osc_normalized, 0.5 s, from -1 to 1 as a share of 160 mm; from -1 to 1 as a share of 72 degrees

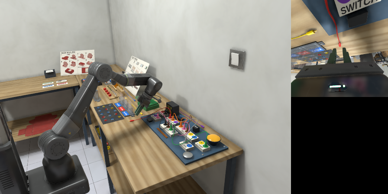R 589 121 861, -54 20 -82, -35 -94 0, 20. Base. Camera 52 -1012 1483, 44 81 -38, 87 -49 -6

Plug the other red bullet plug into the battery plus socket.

[-0.059, 0.012, -0.113, 0.028, 0.087, -0.014, 0.64, 0.000, 0.000, 0.000]
